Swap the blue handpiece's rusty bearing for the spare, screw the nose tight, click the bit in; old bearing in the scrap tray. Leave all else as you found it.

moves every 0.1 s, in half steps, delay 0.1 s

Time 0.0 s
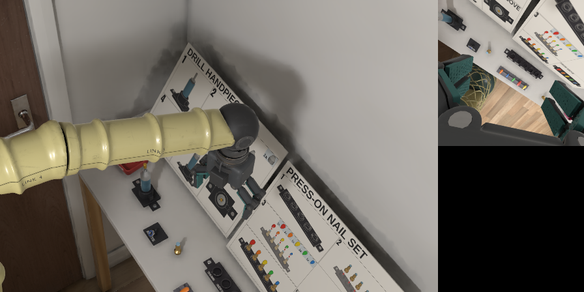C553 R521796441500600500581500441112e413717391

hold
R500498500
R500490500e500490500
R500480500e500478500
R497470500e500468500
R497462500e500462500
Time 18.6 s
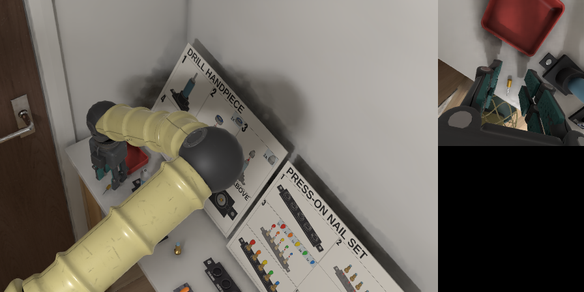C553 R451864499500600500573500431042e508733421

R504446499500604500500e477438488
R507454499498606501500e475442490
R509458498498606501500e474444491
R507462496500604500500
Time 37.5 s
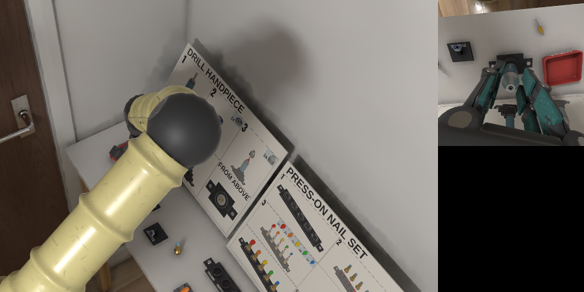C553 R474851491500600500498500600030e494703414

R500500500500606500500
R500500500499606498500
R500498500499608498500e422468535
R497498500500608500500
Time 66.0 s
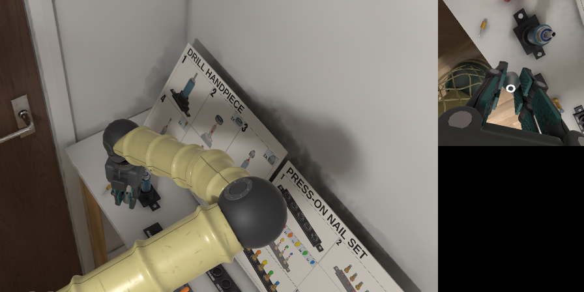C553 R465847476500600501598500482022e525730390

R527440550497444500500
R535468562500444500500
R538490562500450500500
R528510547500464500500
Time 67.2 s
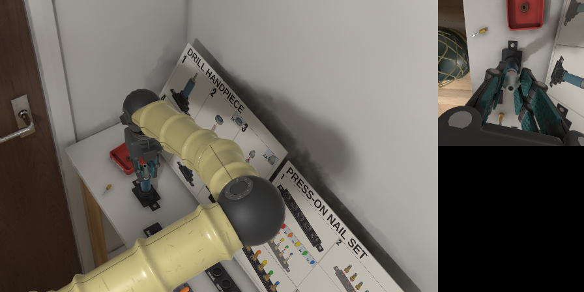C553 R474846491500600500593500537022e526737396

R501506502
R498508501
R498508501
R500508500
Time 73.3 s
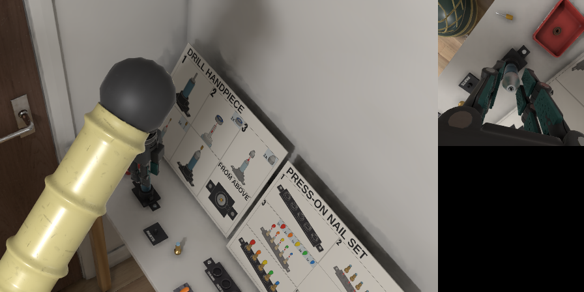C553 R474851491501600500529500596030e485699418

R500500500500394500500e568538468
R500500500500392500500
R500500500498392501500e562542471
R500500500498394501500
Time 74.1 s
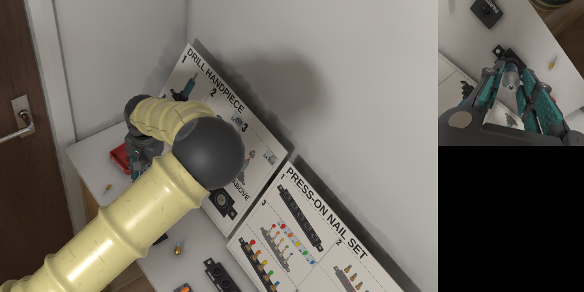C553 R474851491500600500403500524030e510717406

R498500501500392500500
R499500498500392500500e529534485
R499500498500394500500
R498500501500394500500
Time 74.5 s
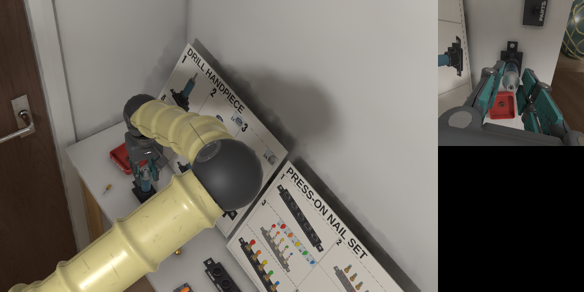C553 R474851491500600500416500446030e517724402

R500500500500394500500
R500500500500394500500
R499500498500396500500
R497500500500398500500
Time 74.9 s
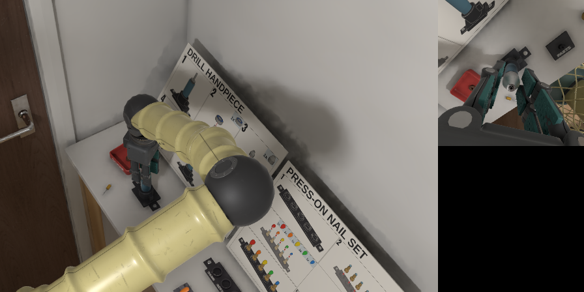C553 R475851491501600500480500402030e522732400

R498500501500398500500
R500500500500398500500
R500500500500396500500
R498500501500396500500
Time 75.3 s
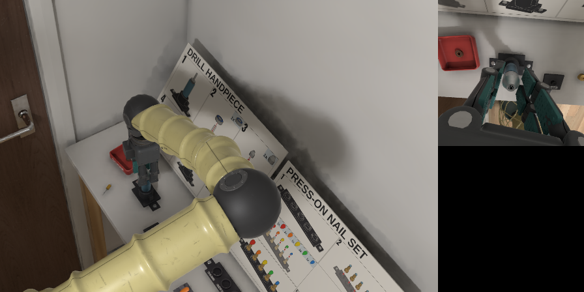C553 R474851491500600500554500416030e525737398

R498500501500398500500
R500498500500398500500
R499500498500398500500
R500500500500396500500
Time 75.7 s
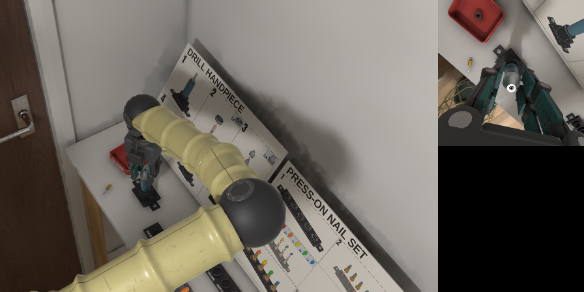C553 R475851491500600500598500478030e527742396

R498500501500400500500
R500500500500432500500
hold
R500498500500496500500
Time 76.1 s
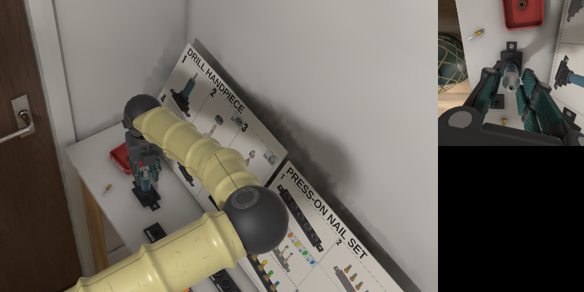C553 R474851491500600500593500536030e528744396

R497498500500500500470
R498500501
hold
hold
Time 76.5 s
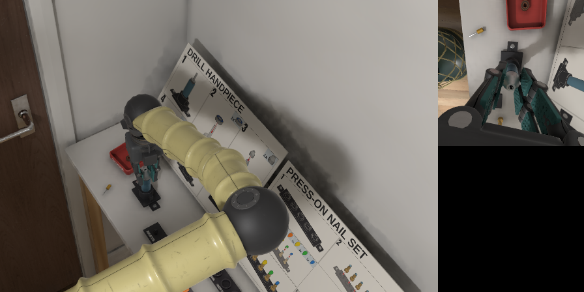C553 R474851491500600500593500537022e528744396

R500500500500504500500
R500500500500534500500
R500500500500574500500
R498500501500598500500
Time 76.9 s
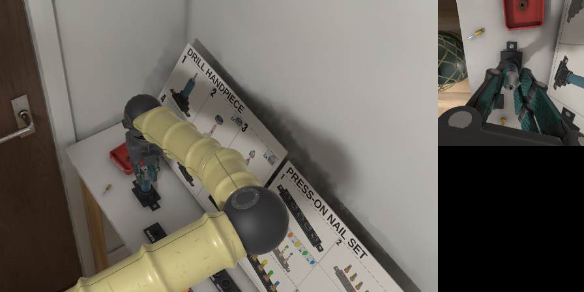C553 R474851491500600500598500519022e528743396

R498500501499604498500
R498500501500602500500
R500500500500602500500
R500500500500602500500
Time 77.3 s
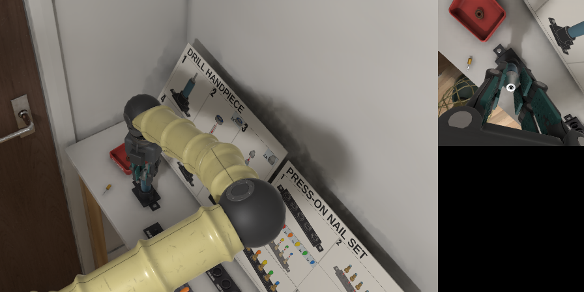C553 R474851491500600500584500446022e526738397

R500500500500604500500
R498500501500604500500
R498500501500602500500
R498500501500602500500
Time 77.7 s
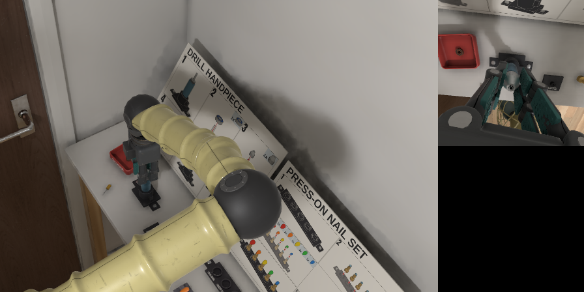C553 R474851491500600500522500402022e523733399

R500500500500604500500
R500502500500602500500
R500502500500602500500e476468512
R498502501500604500500
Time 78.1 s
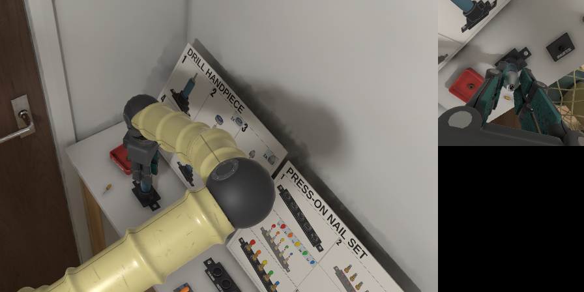C553 R474851491500600500448500415022e519727401

R498502501500606500500
R498502501500606500500
R500502500500608500500
R498502501500608500500
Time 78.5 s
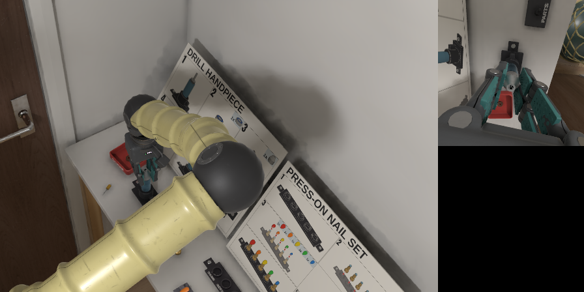C553 R474851491500600500402500478022e513720404

R498502501500608500500e462458520
R498502501500608500500
R498502501500608500500
R500502500500608500500
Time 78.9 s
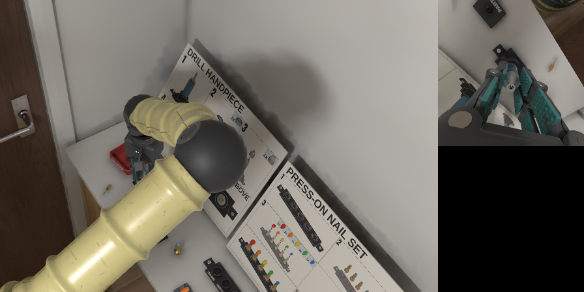C553 R474851491500600500417500556022e505711408

R500502500500608500500e444456527
R498502501500608500500
R498502501500608500500
R498502501500608500500
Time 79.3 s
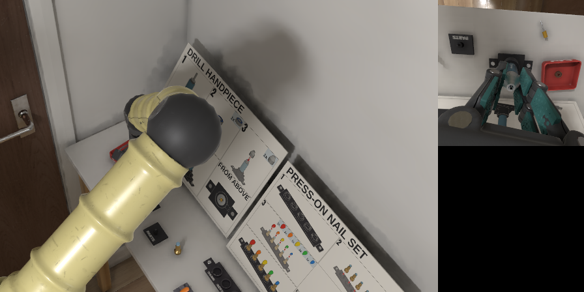C553 R474851491500600500484500599022e493702414

R498502501500608500500e425462536
R497502500500608500500
R497504500499608498500
R498504501499606498500
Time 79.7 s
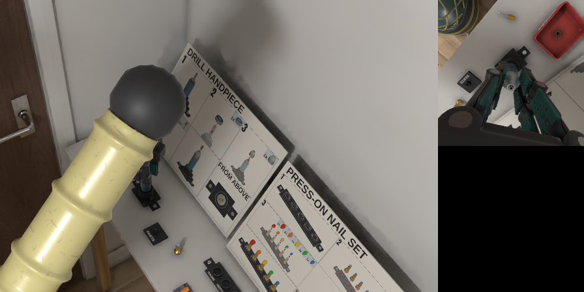C553 R474851491500600501561500579022e477695421

R498504501500606500500
R498504501500598500500
R498504501497558500500
R498504501498518501500
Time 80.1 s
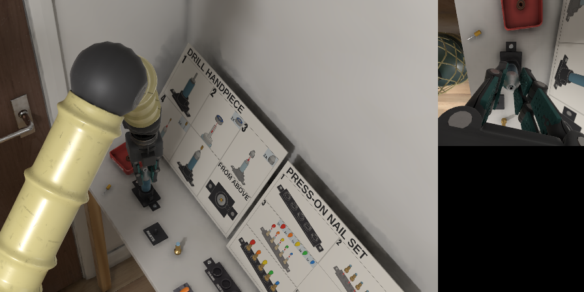C553 R474851491500600501598500518022e465692426

R500504500500502500500
hold
hold
R498504501500498500510
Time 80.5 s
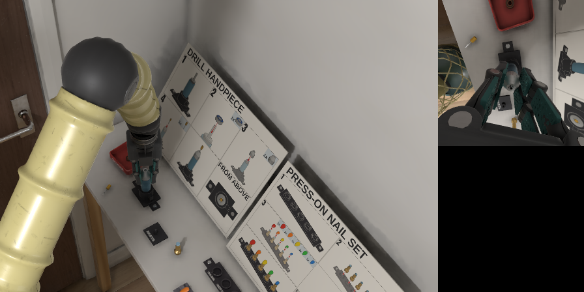C553 R474851491500600500599500514022e464692426

R498504501500498500508
hold
hold
R499498498500488500500
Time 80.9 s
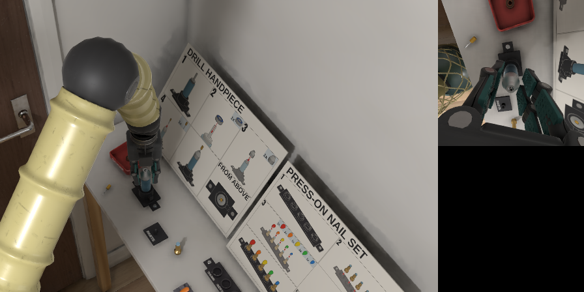C553 R474851492500600500599500515032e464692427

R499498498500450500500
R500500500500412500500
R500500500500394500500e567518471
R502498499500392500500
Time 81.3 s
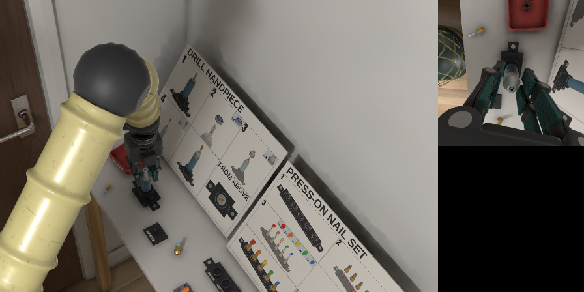C553 R474851491500600500582500557030e475695422

R499500498500392500500
R498500501500394500500e570532468
R500500500500394500500
R500500500500392500500e566538470
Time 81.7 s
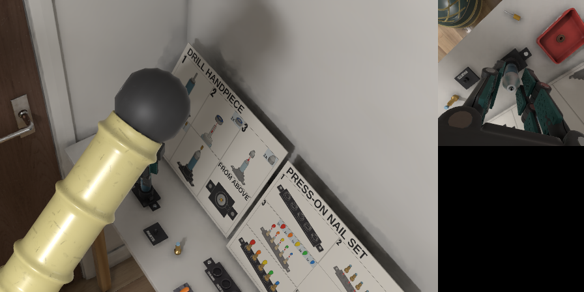C553 R474851491501600500516500599030e490701415

R500500500500392500500
R500500500500392500500
R500500500498394501500e556542473
R499500498498394501500
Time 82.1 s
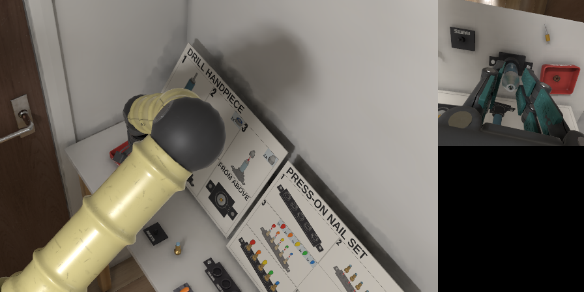C553 R474851491501600500438500579030e503710409

R497500500500392500500
R498500501501392502500
R500500500501392502500e537538481
R500500500500392500500
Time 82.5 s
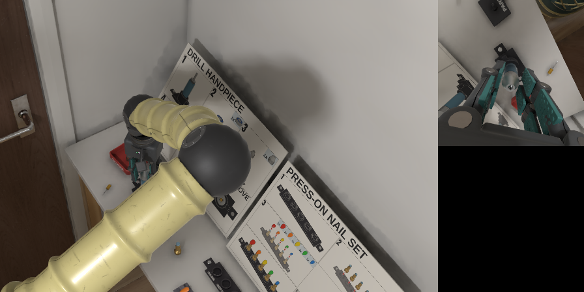C553 R474851491500600500400500510030e513720404

R497500500500392500500
R497500500500394500500
R500500500500396500500
R500500500500396500500
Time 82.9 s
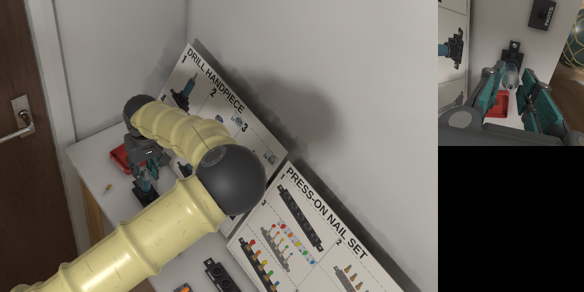C553 R474851491500600500424500435030e519727401

R500500500500396500500
R500500500500398500500
R500500500500398500500
R498500501500398500500
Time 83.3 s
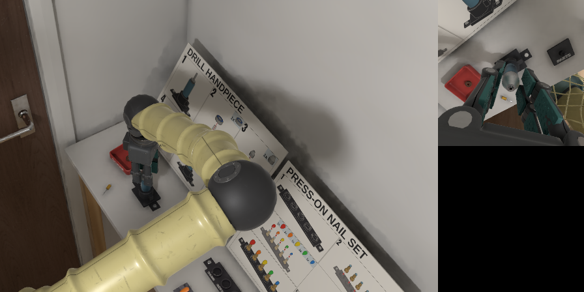C553 R474851491500600500492500400030e523734399

R498500501500396500500
R497500500500396500500
R499500498500398500500
R500500500500398500500
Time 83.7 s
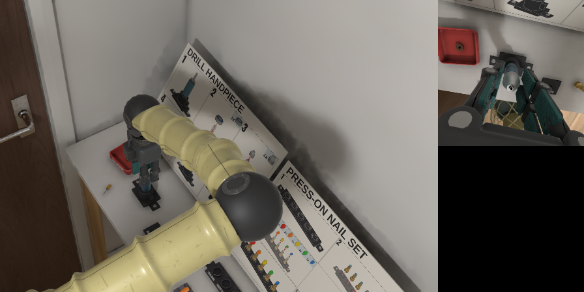C553 R474851491500600500564500423030e526739397

R500500500500398500500
R500500500500398500500
R498498501500398500500
R498500501500396500500
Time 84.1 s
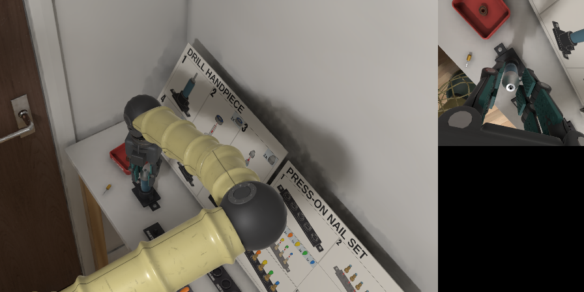C553 R474851491500600500599500489030e528743396

R499502498500416500500
R500500500500458500500
hold
hold
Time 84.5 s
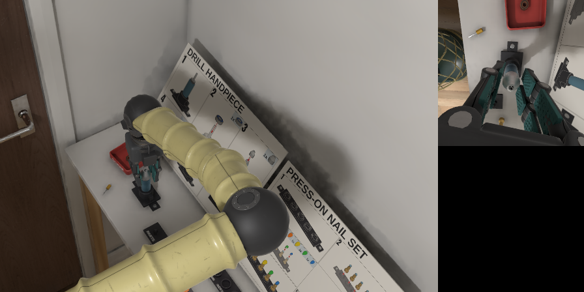C553 R474851491500600500593500537030e528745396

R500500500500500500470
hold
hold
hold
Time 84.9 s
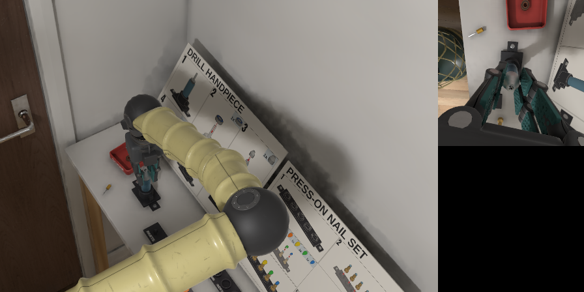C553 R474851491500600500593500537022e528745396

R500500500500520500500
R500500500500562500500
R500500500500592500500
R500500500500602500500
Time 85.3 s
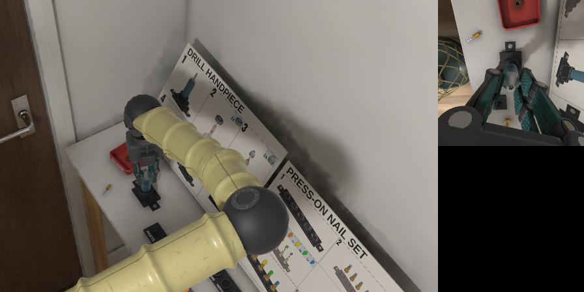C553 R474851491500600500600500508022e528743396

R499500498500604500500
R497500500500606500500
R498500501500604500500
R500500500500604500500
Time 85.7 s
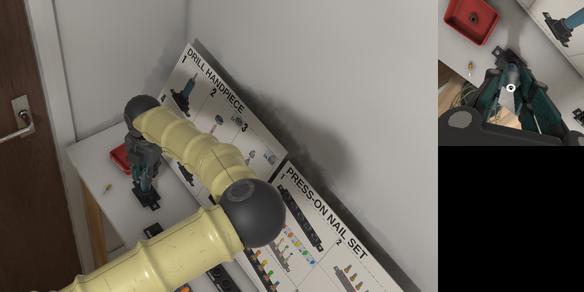C553 R474851491500600500576500435022e526738397

R500500500500604500500
R500500500500604500500
R499500498500604500500
R497500500500604500500
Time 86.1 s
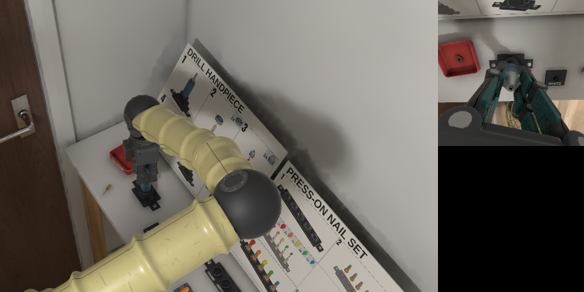C553 R474851491500600500508500400022e523733399

R498500501498604501500
R498500501498604501500
R498500501500606500500
R498500501500606500500e473464515
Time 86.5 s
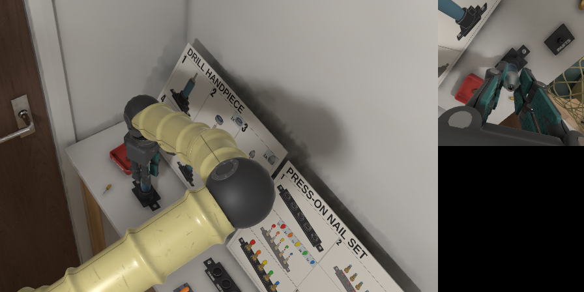C553 R474851491500600500435500424022e519728401

R498500501500604500500
R498500501500604500500
R498500501500608500500
R498500501500610500500
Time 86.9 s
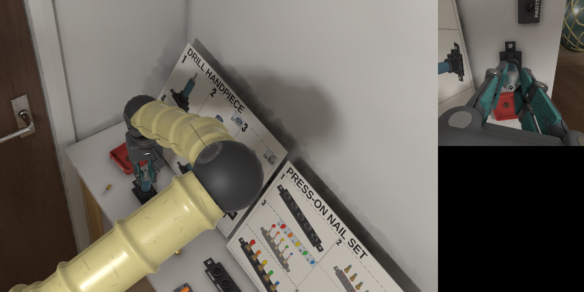C553 R474851491500600500400500493022e513720404

R498500501500610500500e460458521
R498500501500610500500
R498500501500610500500
R500502500500608500500
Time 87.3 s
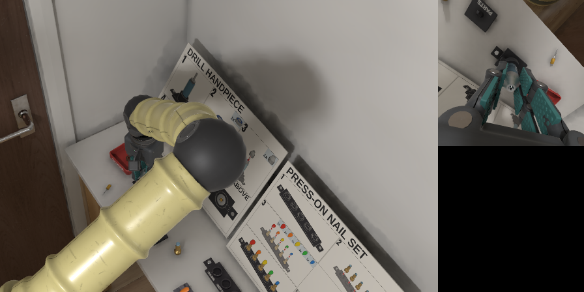C553 R474851491500600500428500569022e504711409

R500502500500608500500e443456528
R498502501500610500500
R498502501500610500500
R498502501500610500500
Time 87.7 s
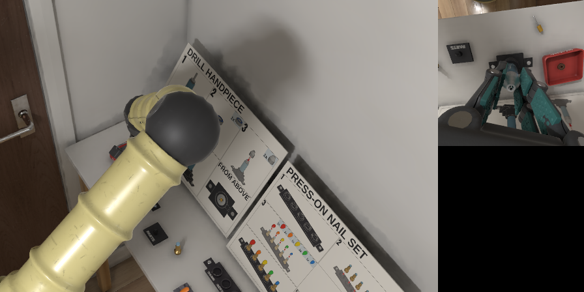C553 R474851491500600500502500600022e492702415

R500502500500610500500e425464536
R498502501499608498500
R498502501497608500500
R498502501500582500500
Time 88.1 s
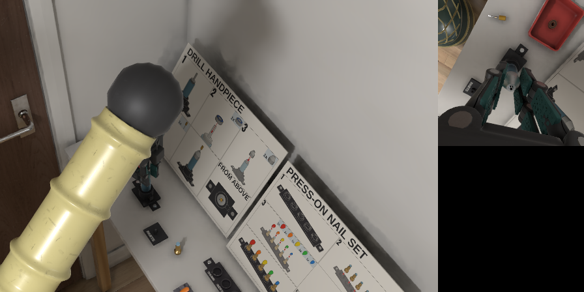C553 R474851491500600500574500567023e477695422

R500502500500538500500
R500500500500510500500
hold
hold
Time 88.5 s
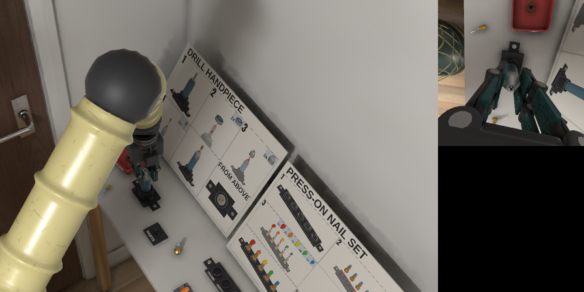C553 R474851491500600500589500546022e473694423

R498500501500520500500
R498500501500548500500
R498500501500552500500
R499500498500530500500
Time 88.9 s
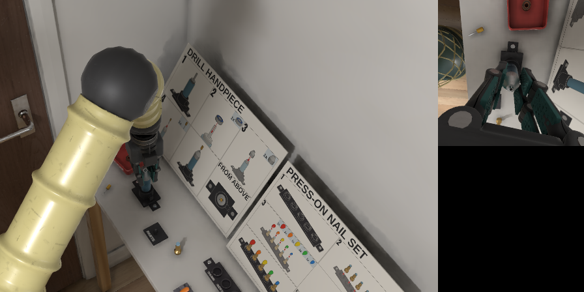C553 R474851491500600500596500527023e469693425

hold
hold
R500500500500502500510
hold
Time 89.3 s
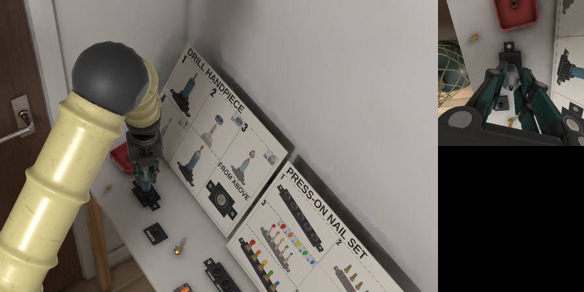C553 R474851491500600500598500521022e468693425

hold
hold
hold
hold
R497492500500482500500
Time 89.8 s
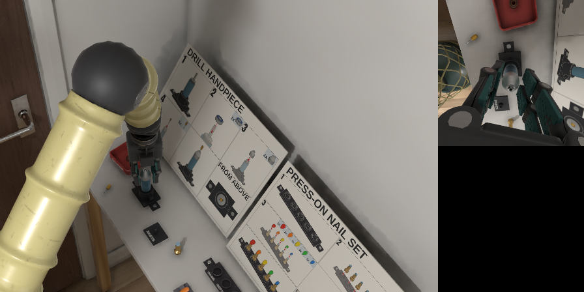C553 R475851491500600500598500520033e468693425

R497482500500458500500
R502468499500434500500
R500460500500414500500
R497458500500402500500e561502448
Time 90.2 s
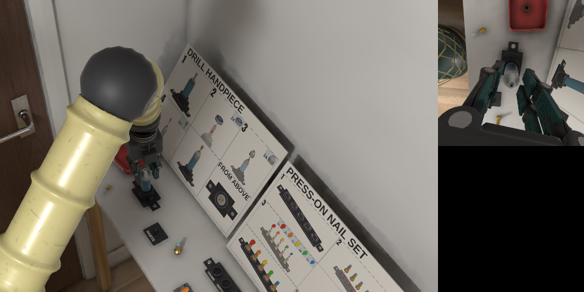C553 R474846491500600500584500554033e477692418

R494462500500398500490e562508452
R488470505500398500500e563518459
R482478507500398500500e559528470
R477490510500398500500e552534481
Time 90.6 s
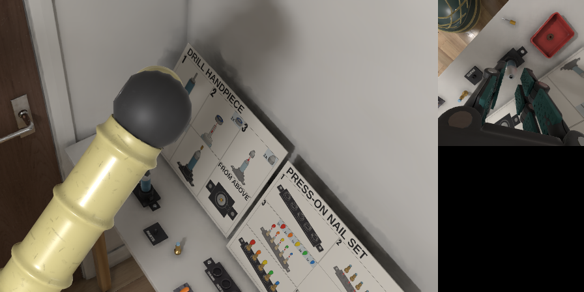C553 R472839492500600500522500597023e490695409

R471496509500398500500
R469498510500398500500
R469500510500398500500
R471502509500398500500
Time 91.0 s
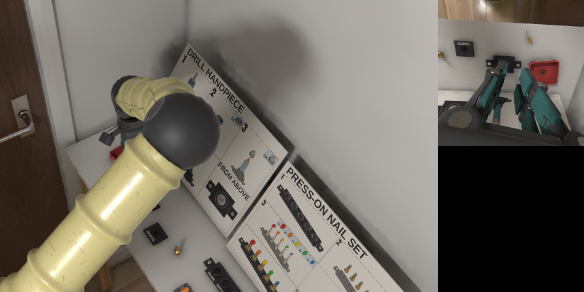C553 R467838494500600500448500585023e500704407

R471504509500398500500
R474506509498398501500e528542505
R475510508498398501500
R478514508500398500500
